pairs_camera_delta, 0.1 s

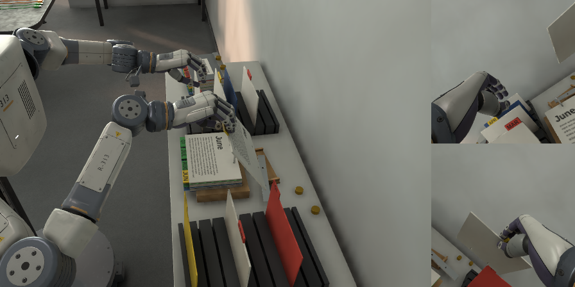R 25 -43 845, 69 48 55, 67 -70 -23, 0, tips 16 41 124, 20 54 126, 4 52 125, -12 50 121, -27 51 109. L -49 -186 1102, 66 49 57, -75 53 41, 9, tips 15 -35 124, 21 -59 125, 4 -59 125, -12 -60 122, -28 -62 109. Base. Camera 818, 0 -76 -65

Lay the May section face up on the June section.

R: position x=-24 y=-14 z=+41 rotation rx=+1.4 ry=+6.8 rz=-7.0 grip=+1 thumb thumb_x=+4 thumb_y=+35 thumb_z=-20 index index_x=-1 index_y=-22 index_z=-11 middle middle_x=+1 middle_y=-8 middle_z=-5 ring ring_x=+0 ring_y=-2 ring_z=-1 little little_x=+1 little_y=+1 little_z=+0 | L: position x=+19 y=-28 z=+32 rotation rx=-2.5 ry=-7.7 rz=+6.6 grip=+1 thumb thumb_x=+0 thumb_y=+0 thumb_z=+0 index index_x=+0 index_y=+0 index_z=+0 middle middle_x=+0 middle_y=+0 middle_z=+0 ring ring_x=+0 ring_y=-1 ring_z=+0 little little_x=+0 little_y=+1 little_z=+0 | base forward=+0 left=+0 turn_left=+0.0
